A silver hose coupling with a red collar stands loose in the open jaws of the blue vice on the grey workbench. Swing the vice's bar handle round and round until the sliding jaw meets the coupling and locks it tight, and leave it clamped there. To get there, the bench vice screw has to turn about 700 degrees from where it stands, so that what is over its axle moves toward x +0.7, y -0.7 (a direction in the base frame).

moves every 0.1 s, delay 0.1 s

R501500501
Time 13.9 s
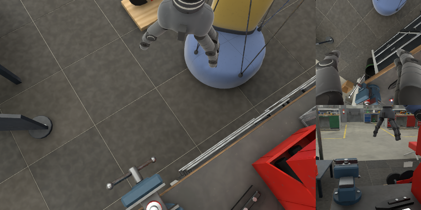C575 R514632323501600501598500480152t500408677i515590678m485590678e450519407

R497502507497498499500
R490505516493494497500
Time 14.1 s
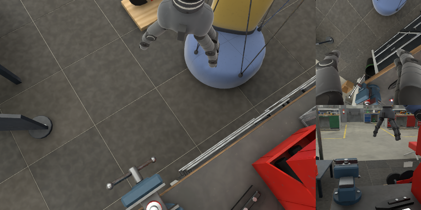C575 R514632323501600500598499480152t500408677i515590678m485590678e450519408

R483508524489491494500e462528558
R480509526486490493500e462530572
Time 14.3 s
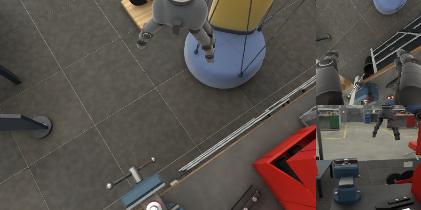C575 R511633327504600494599495486152t500408677i515590678m485590678e445522414

R481510523485490493500e467531574
R483510518485489493500e472535571
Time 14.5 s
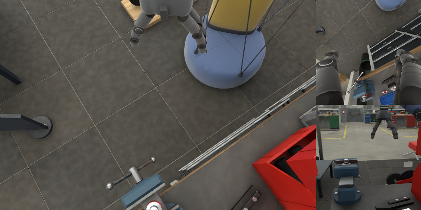C575 R506635332510598484599489494152t500408677i515590678m485590678e436528429

R484510512486489493500e475540565
R485509508487490494500e478545558
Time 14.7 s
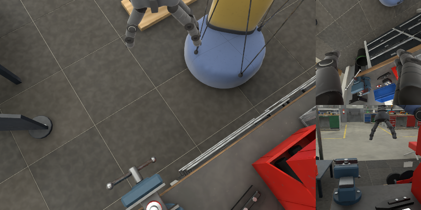C575 R502637335517595475599483504152t500408677i515590678m485590678e431535443

R485509505488491494500e481548551
R488509503489492494500e484548544
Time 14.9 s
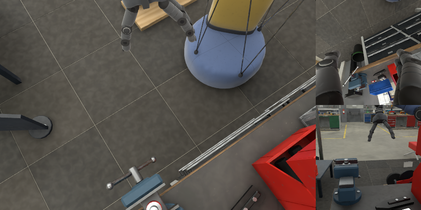C575 R499639336524592468597479513152t500408677i515590678m485590678e426543455

R489508500489492495500e486552537
R490508497489492496500e487559530
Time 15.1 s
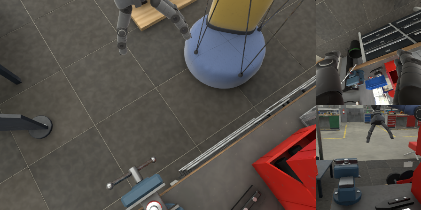C575 R496641336530588463595476520152t500408677i515590678m485590678e423553464

R492507495491494496500e489556522
R493506494492495496500e492554516
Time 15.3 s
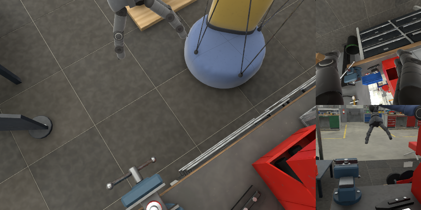C575 R494642335535583458593475528152t500408677i515590678m485590678e420564470

R494505494493495497500e492563511
R495506494493495497500
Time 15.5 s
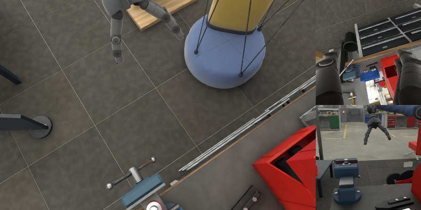C575 R492643333540580455591474533152t500408677i515590678m485590678e418573473

R495506492493495497500
R496505490493495497500
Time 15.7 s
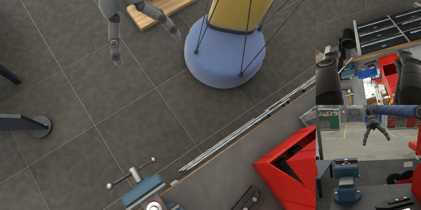C575 R491644332543576452589473537152t500408677i515590678m485590678e417589474

R496505489493495497500e503560493
R495505489493495497500e505549496
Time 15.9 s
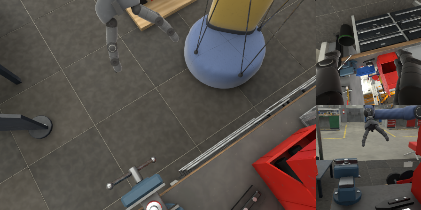C575 R489645330547573450586473542152t500408677i515590678m485590678e416606473

R492507482490493496500e506545497
R490510474487490494500e506539495
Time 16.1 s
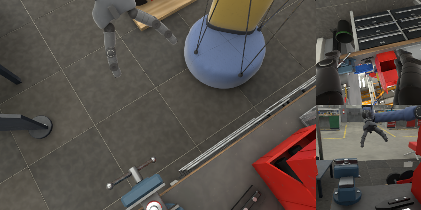C575 R488646327551569448584473548152t500408677i515590678m485590678e417616472

R489512467486489493500e505533490
R490511463485490493500
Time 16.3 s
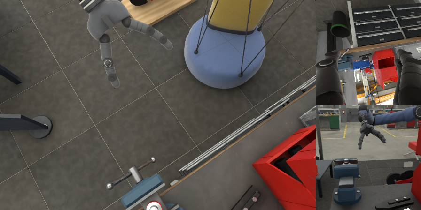C575 R486648321559561447578474557152t500408677i515590678m485590678e418623471

R493510462486491493500
R495509464488492494500
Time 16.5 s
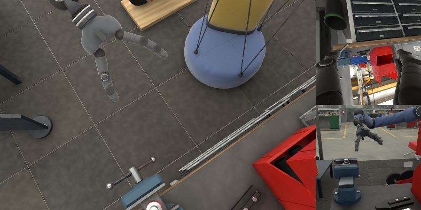C575 R484650313566552446572476565152t500408677i515590678m485590678e419630468

R495508464489492495500
R495508461489493495500
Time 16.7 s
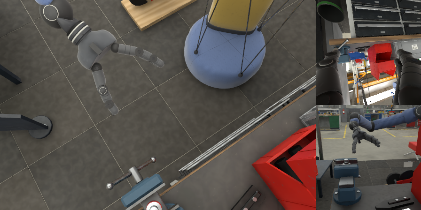C575 R483652305572544446566479572152t500408677i515590678m485590678e421637461

R496508458488493495500
R497508459489493495500
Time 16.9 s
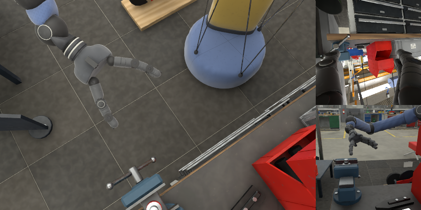C575 R482653297577537448561482577152t500408677i515590678m485590678e423643453

R498506465491494496500
R500504475494496498500
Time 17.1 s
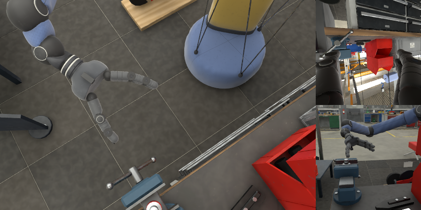C575 R481655288581530450556486582152t500408677i515590678m485590678e426649443

R501501489
hold
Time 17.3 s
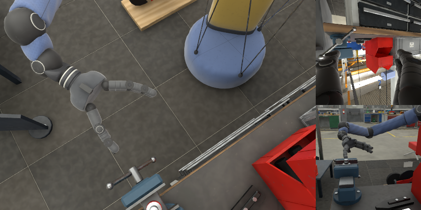C575 R481656283583527451553488584152t500408677i515590678m485590678e427651436

R501499502500501500500
R501500501
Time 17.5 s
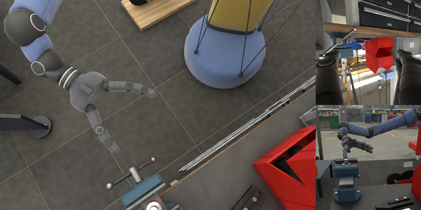C575 R481655283583527451554488583152t500408677i515590678m485590678e427651435

R506498494
R516494484
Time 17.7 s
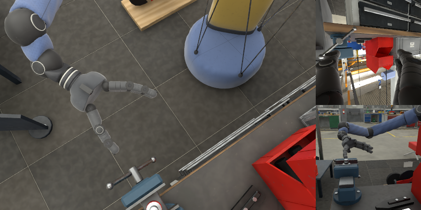C575 R481656283583527450554488583152t500408677i515590678m485590678e428651435

R523492476
R524493473
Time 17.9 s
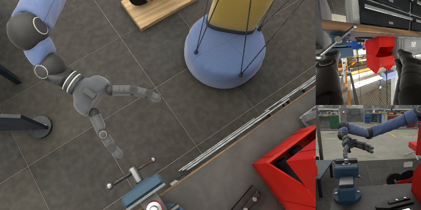C575 R485654279583526450554488583152t500408677i515590678m485590678e429652432

R521495473
R516498474
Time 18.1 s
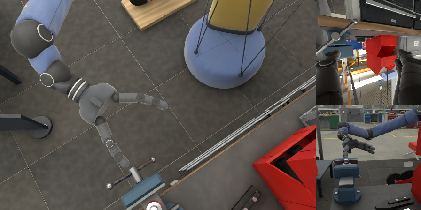C575 R489653273583526450554488583152t500408677i515590678m485590678e431653425

R507501476
R497504480
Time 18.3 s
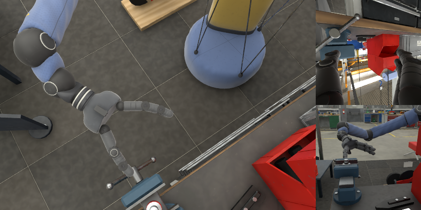C575 R492653267583526450554488583152t500408677i515590678m485590678e433654419

R488509484
R483515486
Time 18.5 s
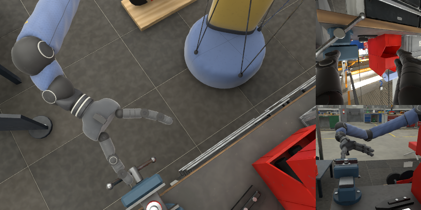C575 R490654263583526450554488583152t500408677i515590678m485590678e434654415

R483523487
R485533489
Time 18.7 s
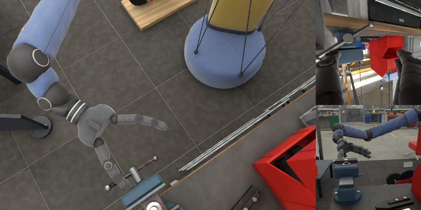C575 R487657260583526450554488583152t500409677i515590678m485590678e435653412

R493542495
R505547503
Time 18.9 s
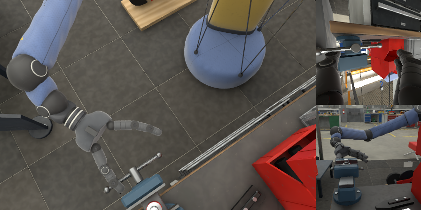C575 R484665258583526450554488584152t500409677i515590678m485590678e436653409

R519544512t500499499
R531535519
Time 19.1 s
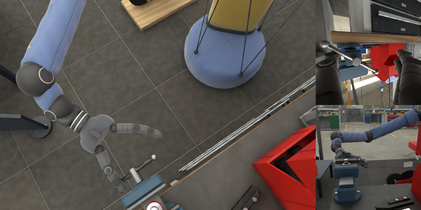C575 R485675259583526450554488583152t500408676i515590678m485590678e437656410

R539520524e506525526
R544504528t500501501e504522527
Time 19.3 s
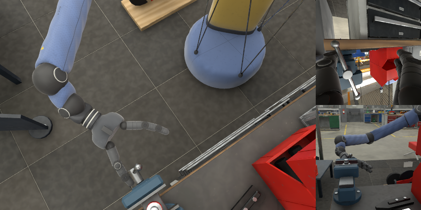C575 R492682263582527450554488583152t500406675i515590678m485590678e438661415

R542486527
R535470522t500503502
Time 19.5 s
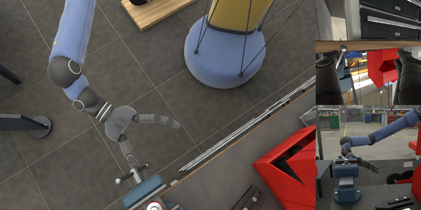C575 R501681269582527450555488583152t500405675i515590678m485590678e438666421

R523458514t500504502
R511451505t500504502
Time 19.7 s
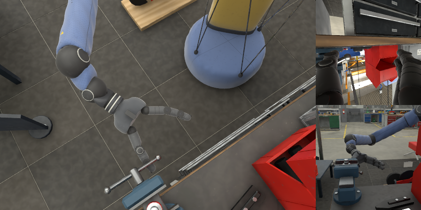C575 R507674273582527449555488583152t500406676i515590678m485590678e438667425

R495450495
R481456485
